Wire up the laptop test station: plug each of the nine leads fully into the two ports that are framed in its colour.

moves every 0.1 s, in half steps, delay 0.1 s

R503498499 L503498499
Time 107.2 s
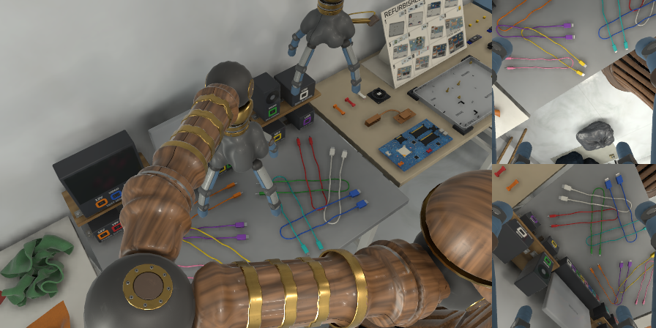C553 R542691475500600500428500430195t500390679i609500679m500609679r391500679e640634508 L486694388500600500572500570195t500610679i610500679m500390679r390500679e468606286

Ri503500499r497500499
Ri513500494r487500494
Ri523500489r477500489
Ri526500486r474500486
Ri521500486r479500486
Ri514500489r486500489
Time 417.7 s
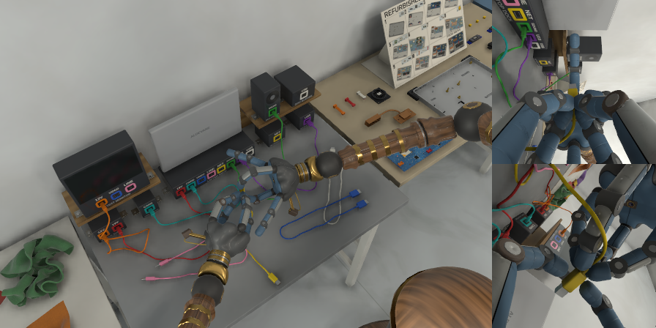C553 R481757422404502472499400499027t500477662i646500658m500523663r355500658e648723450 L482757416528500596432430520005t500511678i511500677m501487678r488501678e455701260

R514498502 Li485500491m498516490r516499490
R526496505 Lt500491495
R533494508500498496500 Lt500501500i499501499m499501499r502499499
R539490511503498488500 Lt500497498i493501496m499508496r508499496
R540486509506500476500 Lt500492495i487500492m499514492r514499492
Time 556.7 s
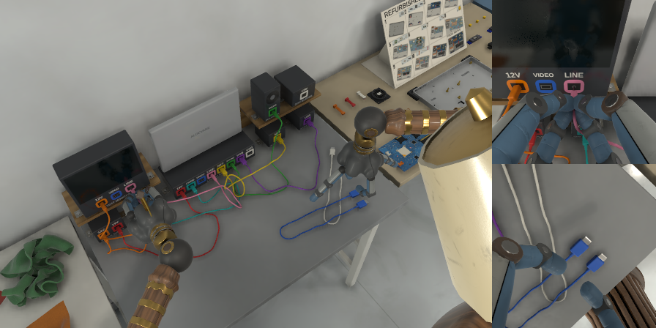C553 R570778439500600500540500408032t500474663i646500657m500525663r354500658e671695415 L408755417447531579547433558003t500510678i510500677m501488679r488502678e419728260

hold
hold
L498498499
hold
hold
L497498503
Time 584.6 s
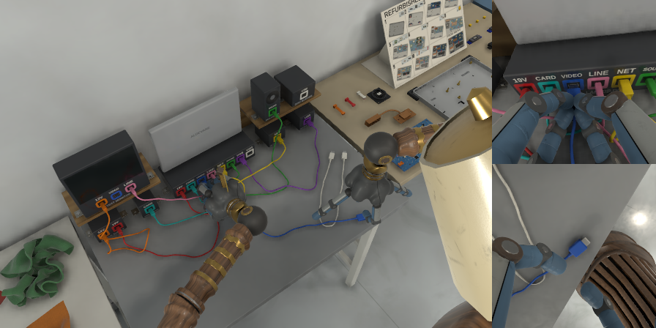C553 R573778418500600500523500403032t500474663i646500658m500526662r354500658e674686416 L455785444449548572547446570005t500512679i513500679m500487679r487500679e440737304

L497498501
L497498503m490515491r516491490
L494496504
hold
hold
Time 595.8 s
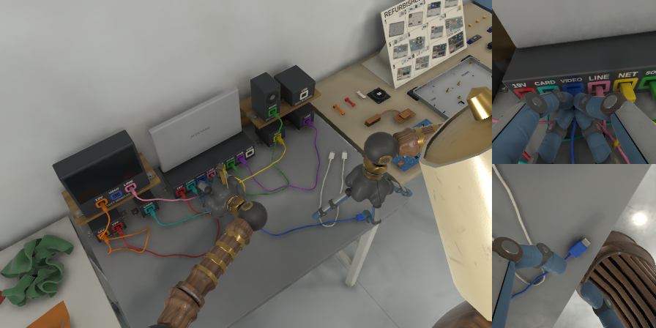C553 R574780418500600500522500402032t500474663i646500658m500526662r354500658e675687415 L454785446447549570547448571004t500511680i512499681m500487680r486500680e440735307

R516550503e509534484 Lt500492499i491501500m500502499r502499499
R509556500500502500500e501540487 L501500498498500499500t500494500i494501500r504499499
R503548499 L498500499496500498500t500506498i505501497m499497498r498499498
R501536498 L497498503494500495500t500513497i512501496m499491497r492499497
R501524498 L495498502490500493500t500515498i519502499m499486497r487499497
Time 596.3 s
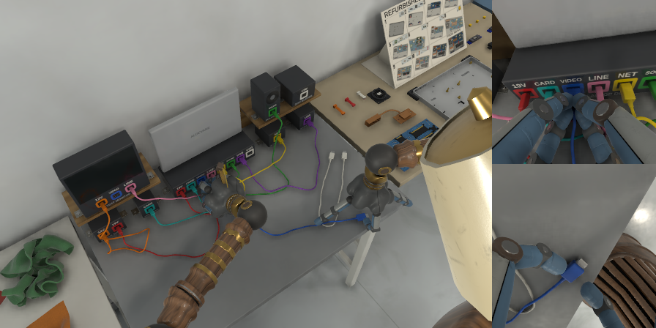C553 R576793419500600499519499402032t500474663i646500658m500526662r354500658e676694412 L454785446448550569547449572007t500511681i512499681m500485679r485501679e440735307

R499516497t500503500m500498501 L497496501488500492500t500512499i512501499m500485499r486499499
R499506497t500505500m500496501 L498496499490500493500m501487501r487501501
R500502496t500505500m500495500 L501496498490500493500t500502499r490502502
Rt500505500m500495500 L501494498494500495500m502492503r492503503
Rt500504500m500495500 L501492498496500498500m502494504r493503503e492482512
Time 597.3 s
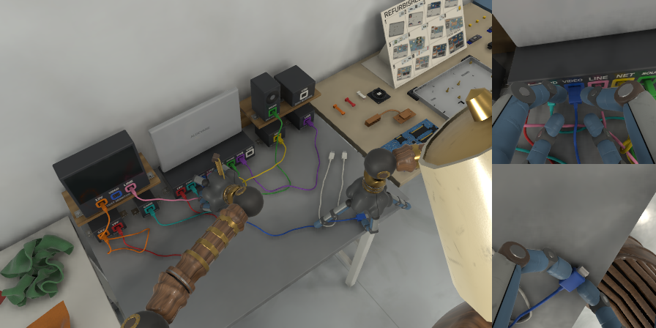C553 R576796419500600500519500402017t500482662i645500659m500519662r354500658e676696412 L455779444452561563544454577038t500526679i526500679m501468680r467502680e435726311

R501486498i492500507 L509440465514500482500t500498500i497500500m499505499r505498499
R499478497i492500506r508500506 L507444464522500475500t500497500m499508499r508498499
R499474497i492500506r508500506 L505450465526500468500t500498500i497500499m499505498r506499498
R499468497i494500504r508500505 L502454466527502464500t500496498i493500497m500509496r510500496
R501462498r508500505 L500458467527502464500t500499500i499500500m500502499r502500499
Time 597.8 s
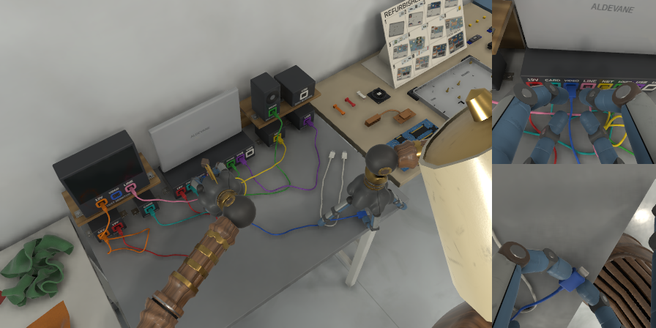C553 R576790419500600500519500402016t500483662i630500670m500518662r368500668e676693412 L458763435468557575529430565026t500523678i522500678m500477678r477500678e428731292

R499456497r508500505 L499460469528502462500t500497499i496500498m500505498r505500498e509544412
R499456497i497500502r508500505 L498462471528502462500t500495498i493500497m500507497r507500497
R501464498i495500503r509500505 L495464472528502462500t500501500i500500501m500499501r499500501
R501476498 L497470472526504461500t500499499i497500499m500501499r502500499
R499488497i498500501 L495472476524506461500t500504502i506500503m500495503r495500503
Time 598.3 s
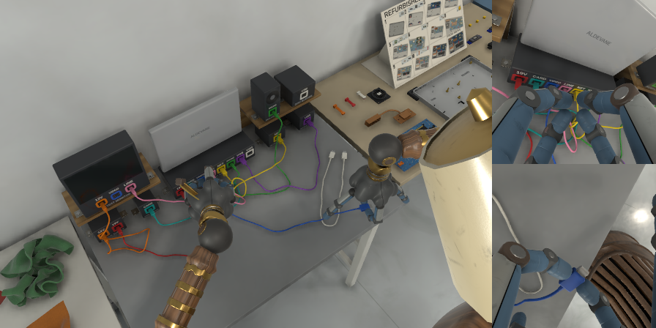C553 R576781419500600500519500402016t500483662i626500673m500518662r379500675e678688413 L459754428486545588503411546019t500520677i517500677m500482676r481500677e431740273

Ri498500501r503500501 L493474477524506461500
L494480480523506464500e520522445
L495484482518506469500
Ri498500501r502500501 L496486485515504476500
L495486487509502484500
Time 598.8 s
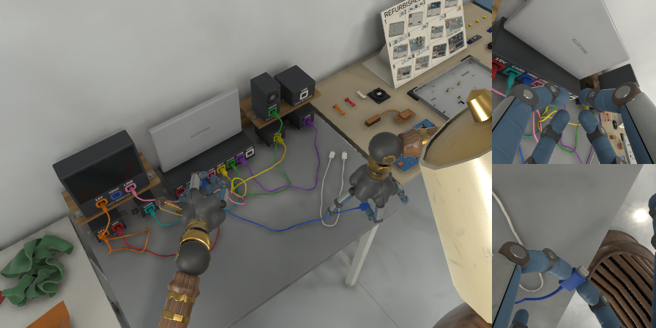C553 R576780419500600500519500402016t500483662i623500674m500518662r383500677e677687413 L458747423504527596473408527025t500523679i522500679m500478678r478500679e436747254

L497492492503502493500
hold
Ri498500501
hold
R499494497t500507496i499500500m500490494r499500499 L502498495
R494478499500498500500t500510493m500484489r498500499 L513496491502500495500
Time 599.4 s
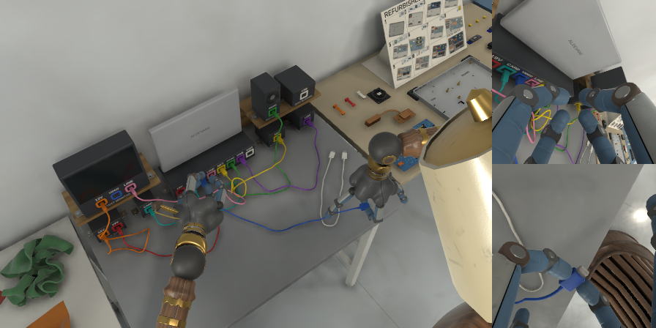C553 R576780419500600500519500402016t500483662i621500675m500518662r385500677e677687413 L458746422505525597470408526025t500523679i522500679m500478678r478500679e436746253

R489460500500492500500t500511492i499500500m500483488r499500499 L524494487505500489500
R478450501500480500500i497500501 L529492484509500480500
R465448504500468500500i496500501 L531492485514502469500
R458452505500458500500 L533494486517504462500
R451456506500452500500 L537494486518504455500
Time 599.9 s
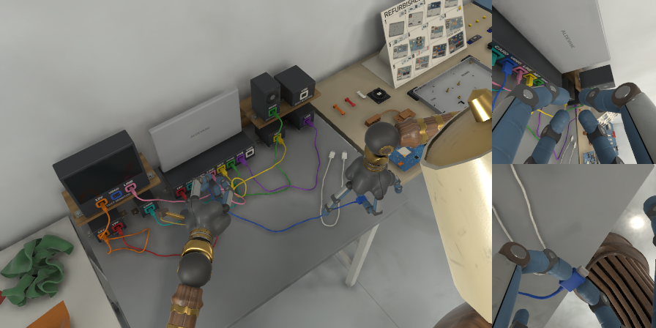C553 R571770420500600500533500406015t500483662i618500676m501518662r384500677e673680418 L464744420509517598456412520025t500523679i522500679m500478678r478500679e442751249

R446458508500452500500 L544492489518506455500
R444460508502452501500 L550492492517508457500
R439462508506452505500 L550492496515508463500
R439466508510454511500 L548490500511508470500
R442468507513458519500e487500505 L547490503506506481500
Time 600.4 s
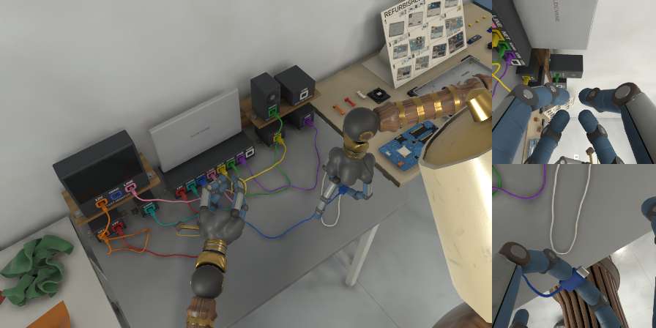C553 R554758423498600503575504434015t500483662i616500676m501518662r384500676e658669427 L478742418518494598423437510025t500523679i522500679m500478678r478500679e453759246

R445472506515462524500e506514496 L540492505503502493500
R449474506516464529500 L523494502
R452476505516464533500
R449478506514464537500
R448480507510466535500
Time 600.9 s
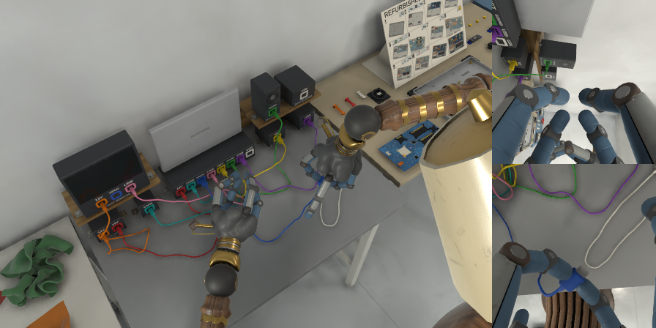C553 R540751425474596511589528465015t500483662i616500676m501518662r384500676e661672426 L485740419519491598420441510025t500523679i522500679m500478679r478500679e458762248

R448480507508466536500
R448482507505464537500
R450484508502464538500
R448484507500466539500
R450486508498466539500
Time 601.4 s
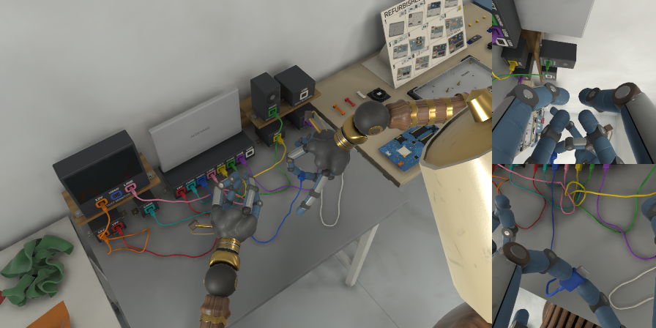C553 R522745427439579499579561501015t500483662i616500676m501518662r384500676e669686419 L485740419519491598420441510025t500523679i522500679m500478679r478500679e457761248

R452486509496466538500
R450488508493470541500
R446488508490472542500
R445490506487476544500
R444492503486484546500e444614468
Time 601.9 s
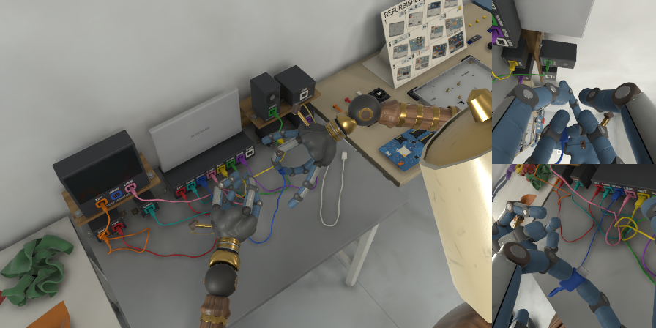C553 R507741429418551473548586515015t500483662i616500676m501518662r384500676e661713413 L485740419519491598420441510025t500523679i522500679m500478679r478500679e458761248

R447494500486492542500e445598466
R452494500485498537500e443594461
R458498496490500526500 L511496500502508501500
R463500494495502515500 L521494507502514501500
R476500496 L525494509502510501500
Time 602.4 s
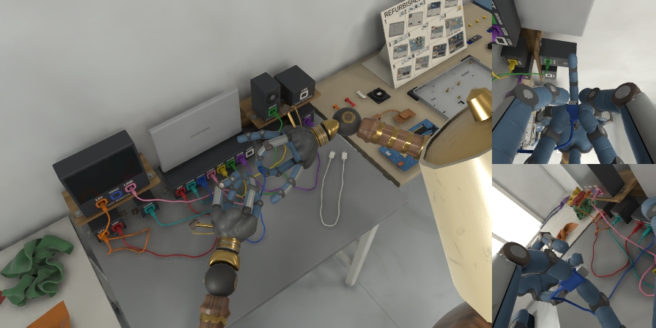C553 R494738429409518463517598506015t500483662i616500676m501518662r384500676e648733405 L486740420523491597421440513025t500523679i522500679m500478678r478500679e451758250

R492500494499500502500 L524496506
L521494503
L515494500
hold
hold
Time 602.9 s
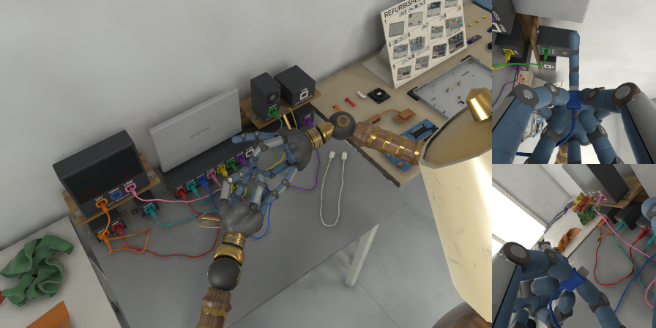C553 R492738429408516463515599505015t500483662i616500676m501518662r384500676e648734405 L492739422526490596421440515025t500523679i522500679m500478678r478500679e453759253

hold
hold
L503498497497496501500e535520500
L506496496493490501500e571540499
L508496497493488501500
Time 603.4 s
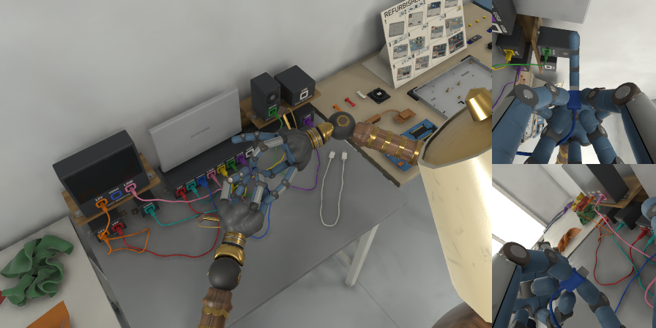C553 R491739429408516463516599505015t500483662i616500676m501518662r384500676e648733405 L491739422524491597421440515025t500523679i522500679m500478678r478500679e456761252

R501498498 L505494498493488501500
hold
Rt500510493i499500501m498483488r501500501 L501498498497498501500
hold
Lt500497500i497500500m500502500r503500500
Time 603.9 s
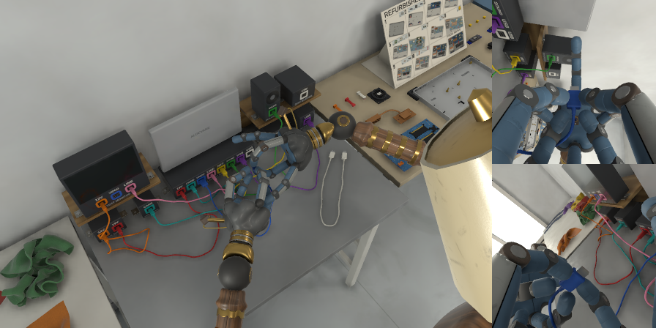C553 R492739429408516463515599505015t500483662i616500677m500518662r384500677e648734405 L492739422517497598421440512025t500523679i522500679m500478678r478500679e470768252

Lt500492500i491500500m500508500r508500500
Lt500497500i497500499m500502500r502500499
Lt500493496i489500494m500511494r511500494
Lt500495498i492500496m500508496r509500496
Lt500495498i493500497m500508497r509500497
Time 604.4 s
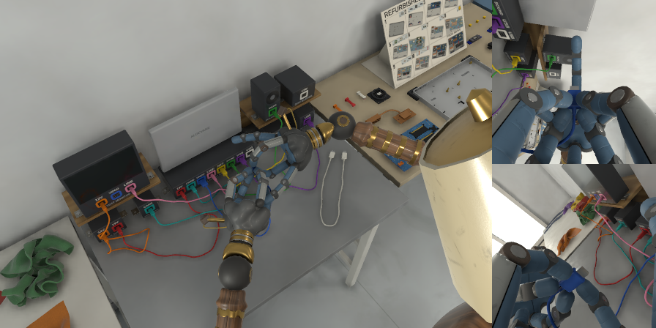C553 R491739429408516463515599505015t500483662i615500677m500518662r385500677e647734405 L493739422517497598421440512011t500515677i513500676m501484677r484501677e470768252

Lt500497499i495500498m499508497r508499497
Lt500497498i494500497m499509496r509499495
L499498497t500496498i492500496m499510494r510499494
Lt500496498i491500496m499511494r512499494
Lt500495498i490500495m499512493r513499493
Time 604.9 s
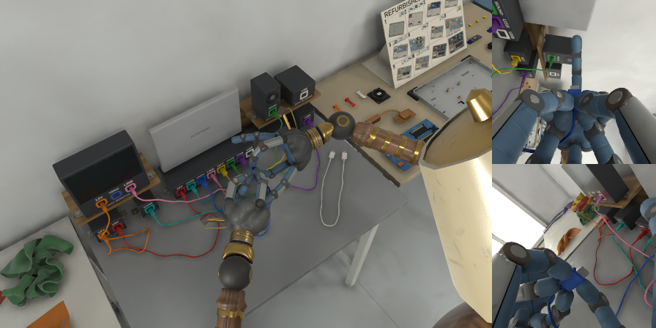C553 R491739429408516463516599505015t500483662i615500677m500518662r385500677e647734405 L493739422517497598421440512007t500512676i512500676m501485678r485501678e470768252

L501498498t500495497i489500494m499513492r514499492
L503498497t500494497i488500493m499515492r516499491
Lt500493496i486500492m499516491r517499490
L503496497i485500491m499517490r518499489
Lt500492495i484500490m499518488r519498488
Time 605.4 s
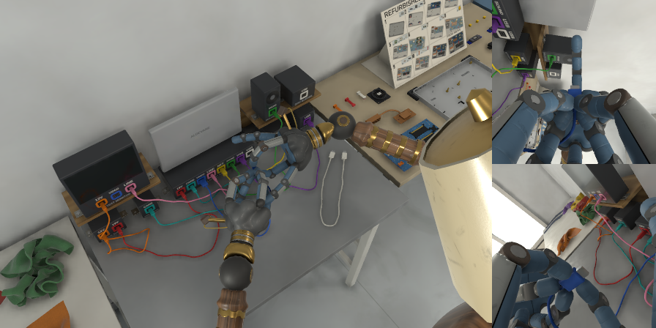C553 R492739429408516463516599505015t500483662i615500677m500518662r385500677e648733405 L493739422517497598421440512006t500511676i512500677m501486678r485502678e471768252

Rt500508494m500487491 Lt500491495i483500490m499519488r521498488
Rt500503498m500495497 Lt500490494i482500489m499520487r522498487
Rt500499500m500501500 L501498498i481500488m499521486r523498486
Rt500499500 Lt500489493i479500487m499523485r524498485
Rt500498500m500502500 Lt500488492i478500486m500524484r525498484
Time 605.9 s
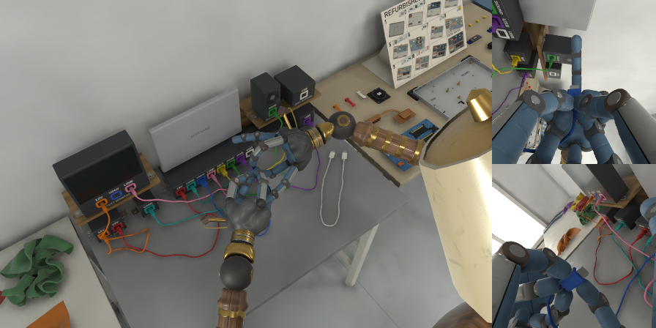C553 R492739429408516463516599505018t500481663i615500677m500518662r385500677e648733405 L493739422517497599421440512006t500511676i512500677m500486678r485502678e471768252

Rt500498499m500502500 Lt500490494i481500488m500521487r522498486
Rt500494499i506500497m500506500r494500497
Rt500493500i516500491m500508501r483500491 Lt500490494m501522486
Rt500495501i520500488m500505501r483500491 Lr522498486
Ri520500488r484500490 Lt500489493i481501487m501523485r523498485
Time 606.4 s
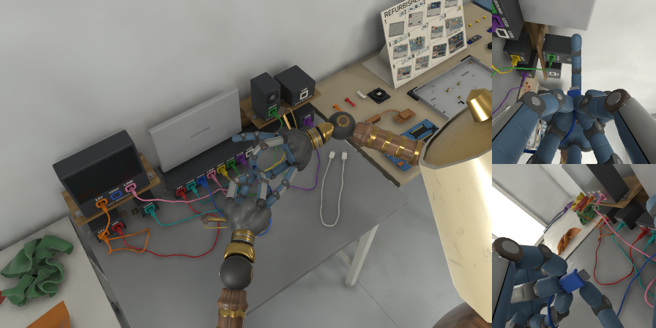C553 R491739429408516463516599505032t500474662i625500672m500525663r374500672e648734405 L493739422517497598421440512006t500510676i510499676m499485678r486502678e471768252

Ri516500489r486500490
Ri510500492r488500490 Li480501487m501524484r524498484
Rr492500493 Lt500488493
Ri503500497r497500497 Li479501486m501525483r525498483
Ri505500496r497500497 Lt500488492
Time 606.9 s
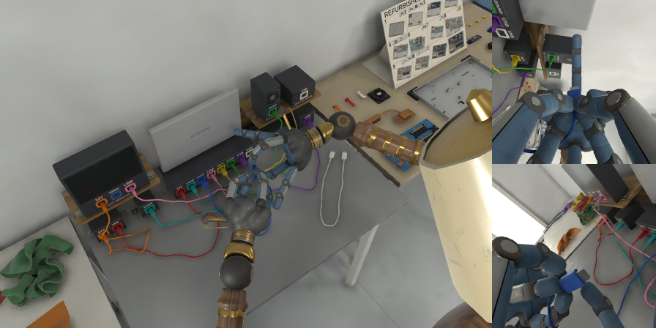C553 R491739429408516463515599505033t500473663i642500661m500526663r359500662e648734405 L493739422517497598421440512005t500510676i510498676m499485679r486502678e471768252

Rr497500497
Ri503500497
Rr497500497
R504498500r497500497
R514496502r497500497
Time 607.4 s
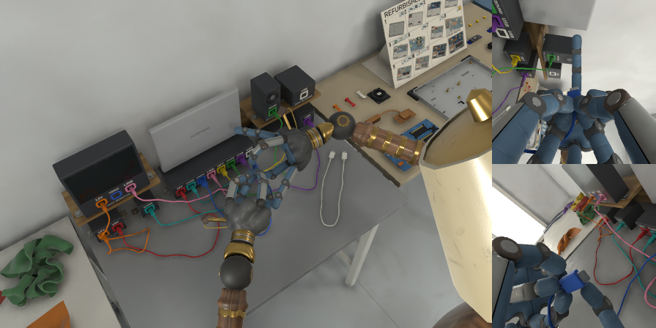C553 R492739429408516463515599505033t500473663i646500657m500526663r362500664e648734405 L493739422517497598421440512005t500510676i509499676m498485679r486502678e471768252

R525494507501502498500r496500496 L494498495501500503500
R533498508502502496500 L476500489503500508500e475490491
R536504507505506489500r494500495 L457504483503500517500e453478483
R530508502509514475500 L444504479506498527500e427464478
R522514499511520466500t500501499m500499499r491500492e553412537 L434504477507498534500e413452474
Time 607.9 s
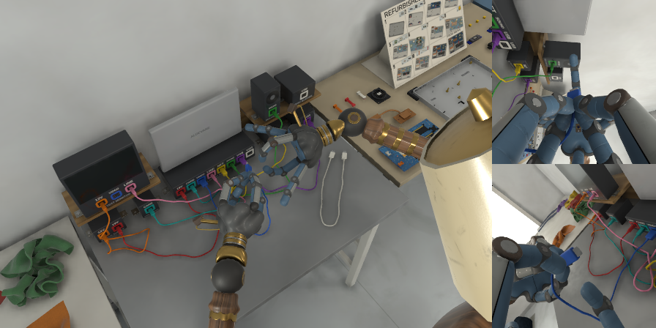C553 R500740432408523468522597507033t500473663i646500657m500526663r362500665e654731404 L487739420517497598427432511005t500510675i508498675m499485679r488502677e465766250

R518516495510522463500t500505497i497500503m500493496r494500495e537410539 L426506475507500538500e411444473
R514518493508522462500t500501499i500500501m500499499r493500494e519420537 L423508476506498540500e419442475
R510518493506522461500t500504498i496500503m500494497r497500497e500438535 L427506478502496538500e436452478
R508520493506522461500t500500502i501500499m500501502r497500497e482462529 L432506480498494539500e454462479
R508524493504524458500t500502499i500500499m500496498r500500499e467466534 L432504480495490541500e467470481
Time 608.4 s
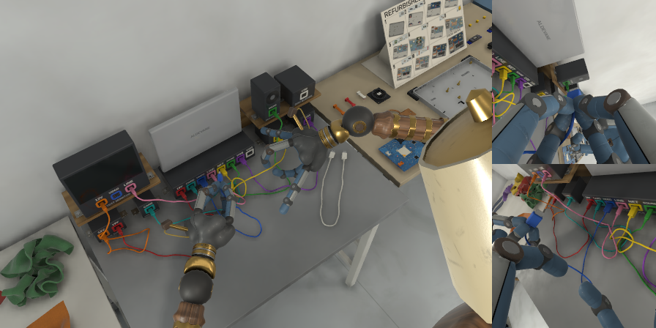C553 R504746432418556489556583506025t500477661i642500661m500522660r356500659e663710414 L466742414515499599457410506005t500510675i508498675m499485679r488502677e444752242

R508528493503526455500t500499502i505500495m500503503 L434504481491486544500
R505530494501528454500m500502502r499500499 L434504481487484544500
R503530493497528453500i503500497r498500499 L436504482484486545500
R501532492495528454500 L438506483483486547500e462464496
R499532493493528453500i503500497 L439506486484486545500e462464501
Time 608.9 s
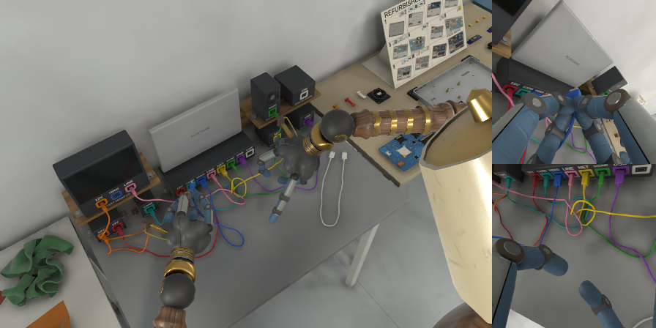C553 R506756431448585506584552488027t500476663i640500663m500523663r354500657e650698425 L447744409500515599497401515005t500510675i508498675m499485679r488502677e437744236

R497530492490526454500i506500494 L440504486484486545500e456456504
R498528490487526455500i507500494 L439506486483488547500e450446508
R500526491488524458500 L440506488481488546500e452448514
R499524493488522464500i503500497 L443508490479488546500e448438523
R499522493488516473500i504500497 L445508491479488546500e445430530
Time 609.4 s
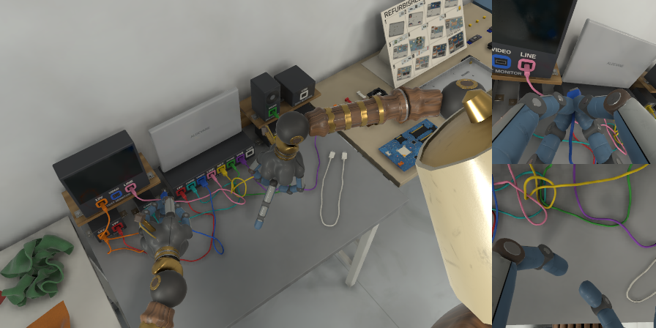C553 R507765429488599505592513463028t500476663i643500660m500523663r354500658e622688434 L429747406479527594537413533005t500510675i508498675m499485679r488502677e425731237

R501520494493510481500 L446510493478488545500e443420540
R502514495496506489500 L443510496478484545500e453430551
L442510498477480542500e461442562
L446514502479478537500e465444572
L448516507484478530500e479462572
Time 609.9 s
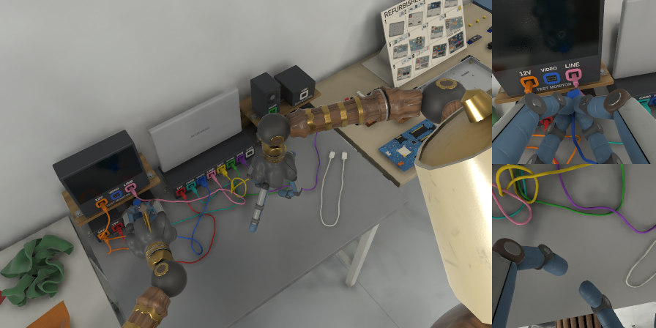C553 R507769428501600500589500455028t500476663i645500659m500523663r354500658e611687435 L410751404451532581561447558005t500510675i508498675m499485679r488502677e409709250

L458518512489484519500e494490557
L468520517493490510500
L480512515
L489504510
L497500507
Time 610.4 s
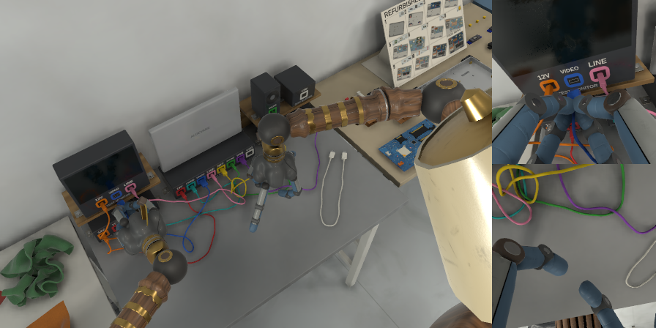C553 R507769428500600500590500455028t500476663i645500659m500523663r354500658e611687435 L401754407441531575561456566005t500510675i508498675m499485679r488502677e408708259

hold
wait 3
R503500499
R504500502 L504498502
R504500502
hold
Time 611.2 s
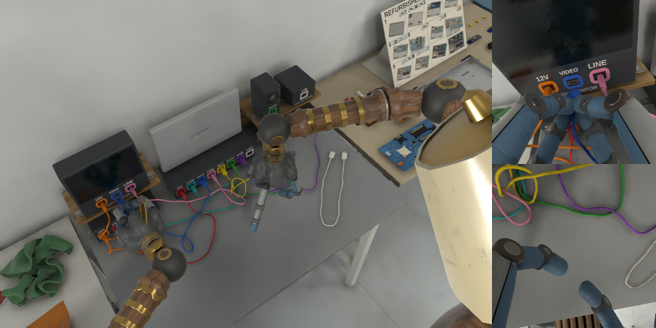C553 R507769428500600500589500455028t500476663i645500659m500523663r354500658e611687435 L401755409442531575561456566005t500510675i508498675m499485679r488502677e408708260

hold
L500496500498500505500
L498496504493502510500
L498496505492502512500
L498496505492502512500
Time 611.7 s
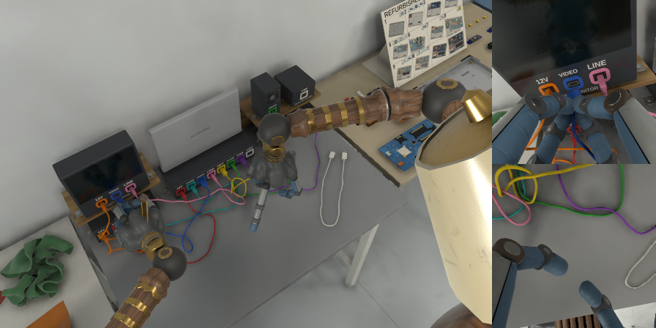C553 R507769428500600500590500455028t500476663i645500659m500523663r354500658e611687435 L400754409440530574564462567005t500510675i508498675m499485679r488502677e408705262

L498496505
L498496505
L498498504
L498500504
hold
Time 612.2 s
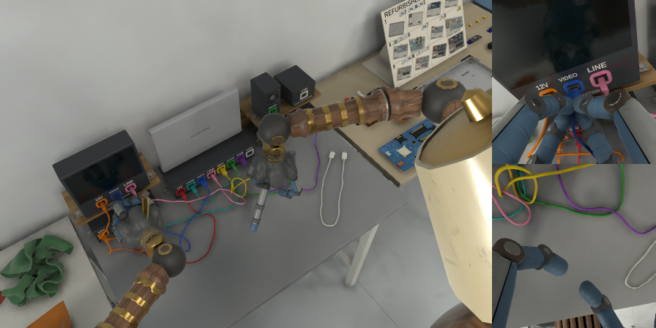C553 R507769428500600500590500455028t500476663i645500659m500523663r354500658e611687435 L399754411440530574566465567005t500510675i508498675m499485679r488502677e407704264

L502498501
L501500503t500488493r522499485
hold
L499500502
hold
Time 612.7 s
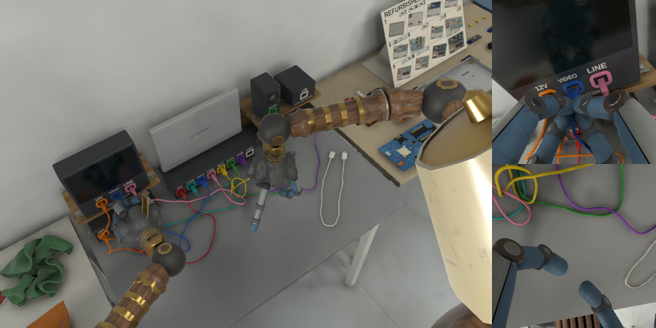C553 R508769428500600500590500455028t500476663i645500659m500523663r354500658e611687435 L399754412440530574566465567004t500510675i508497675m499486678r488501677e407704265

L498498504
L498498505
Lt500491495i485503490m501521487r519499488
Lt500494497i490503494m501516491r514499492
Lt500498499i496503497m501510494r508499495
Lt500501501i499503500m501506497r504499498
hold
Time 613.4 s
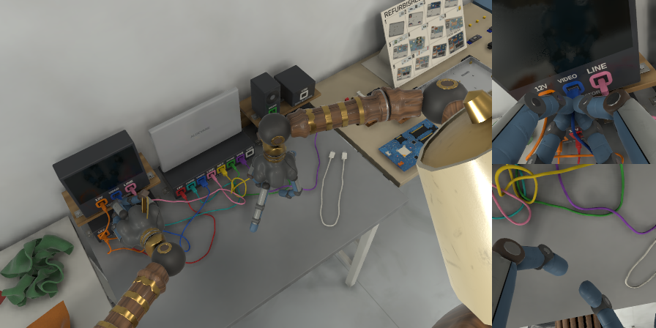C553 R508769428500600500590500455028t500476663i645500659m500523663r354500658e611687435 L399754412440530574566465567004t500510676i509497676m500486678r488501677e407704265

L498498499503498497500
L500498496506498492500r506499497
L503498493507498490500t500499499i496502497m500507496r507499496
L507496490507498490500t500497499i494502497m500508496r508499496
L508496486503498493500t500496498i493502496m500509495r509499495
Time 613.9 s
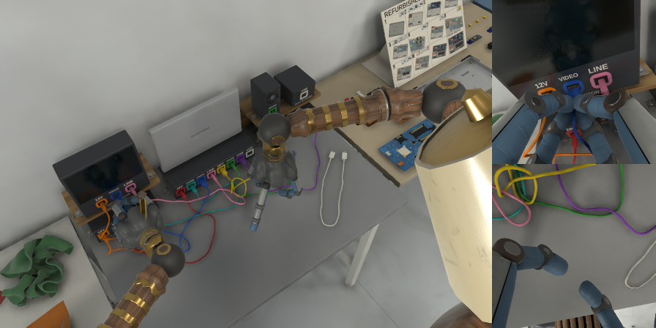C553 R507769429500600500589500455028t500476663i645500659m500523663r354500658e611687435 L399754411441531575562458566004t500511677i510498676m500488677r487501678e408706262

L508496486i492502496m500509495r510499494e504508491
L509498489t500495497i492501495m500510494r511499494
L508498493t500494497i491501495m500511494r512498494
Lt500493496i490501494m500512493r513498493
Lt500493496i488500493m499513493r514498492
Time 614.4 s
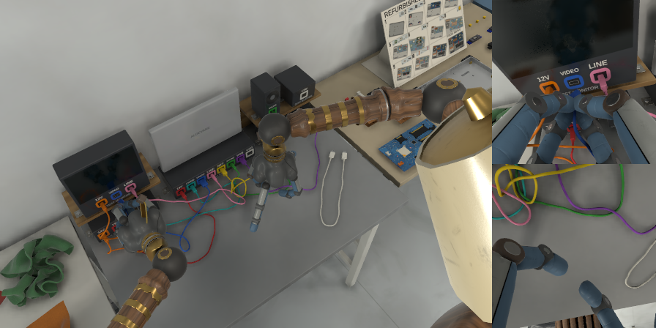C553 R508769428500600500590500455028t500476663i645500659m500523663r354500658e611687435 L401754408441531574561457566001t500511677i509500676m501490677r489502677e408708260

Lt500492495i487500492m499514492r515498491
Lt500491495i486500491m499515491r516498490
L504496495t500490494i485500490m499516490r517498489
L514490484t500489493i484500489m499517489r518498488
L528486473499500497500t500489493i482500489m500518488r519498488
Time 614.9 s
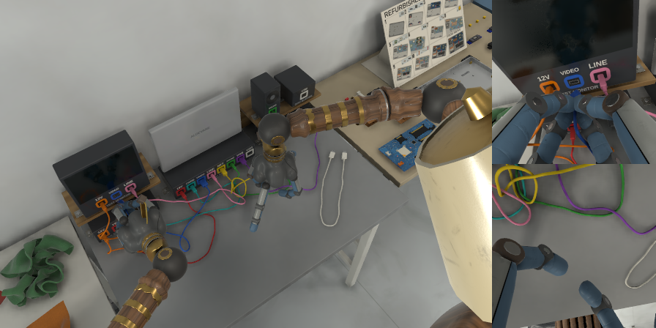C553 R507769428500600500590500455028t500476663i645500659m500523663r354500658e611687435 L401754408441531574561457567000t500510677i509500676m500490677r489502677e408707260

L551492466496500489500t500488493i482500488m500519487r520498487
L569504463493498481500t500488492i481500487m500520486r521498486
L583520467489496475500t500487492i480500486m500521486r522498485e506516507
L589536472486496472500i479500486m500522485r523498485e510526516
L590548479487496470500e515532524
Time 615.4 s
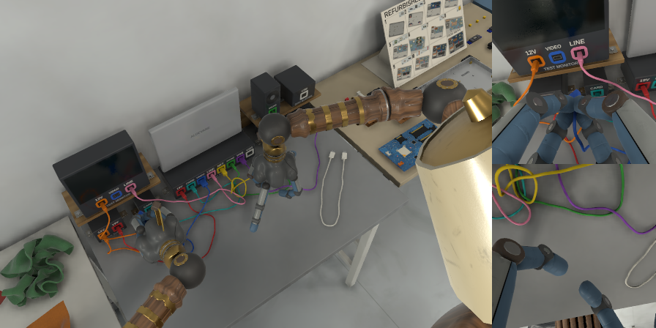C553 R508769428500600500590500455028t500476663i645500659m500523663r354500658e611687435 L421758398447547570551452571000t500509676i508500676m500490677r490502677e409710257

L588556485487496470500e519538531
L585564488484494471500e522542534
L577566491485494474500e525544533
L566568495488494477500e524542529
L553566495490496482500e523538521
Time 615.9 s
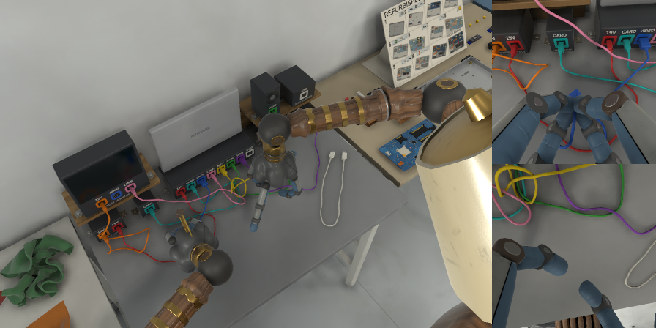C553 R508769428500600500590500455028t500476663i645500659m500523663r354500658e611687435 L441774395457566562536449578000t500509676i508500676m500490677r490502677e414719263

L533552495493498490500e518528513
L517540497
L508530497
L503520499
L501512498t500490494i483500489m500518488r519498488
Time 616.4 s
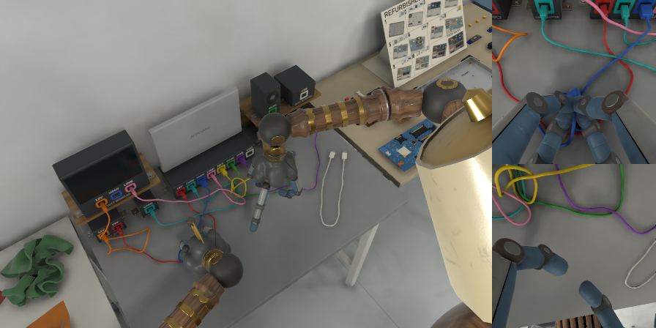C553 R508769428500600500590500455028t500476663i645500659m500523663r354500658e611687435 L447787394461570559531450581000t500509676i508500676m500490677r490502677e419726266

L498512499t500494496i488500493m500513492r513498492
L498508499t500498499i494500497m500507496r507498496
Lt500500501i497500499m500504498r504498498
hold
hold
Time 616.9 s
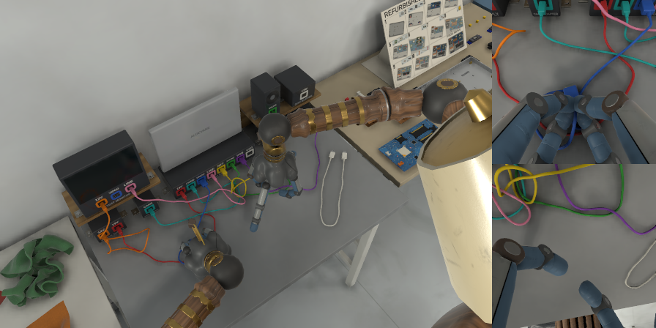C553 R508769428500600500590500455028t500476663i645500659m500523663r354500658e611687435 L448789394461570559532450581000t500510677i508500676m500490677r489502678e419727266

Lt500498499r507499497
Li497500498m500506497
L498502499
Li496500498
L498500499
